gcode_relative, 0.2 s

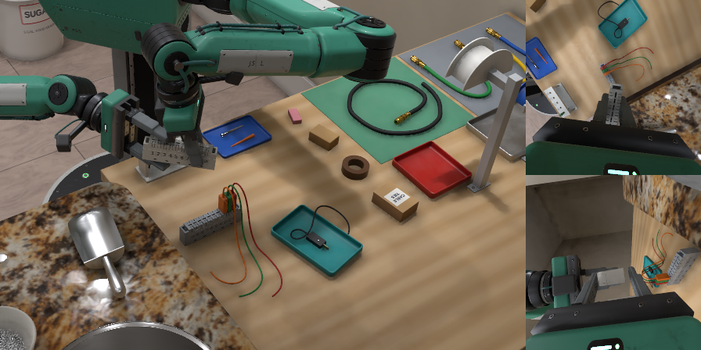R 550 277 1047, 33 94 -7, 1 -8 -100, 55. L 540 335 1047, -4 22 -97, 98 19 0, 19. Camera 1530 645 1973, -72 -14 -68, -25 97 7

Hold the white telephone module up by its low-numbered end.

T1 G91 G1 X1.1 Y2.4 Z-0.4
T2 G91 G1 X0.0 Y0.1 Z0.0 A0.0 B0.0 C0.0 S0.0
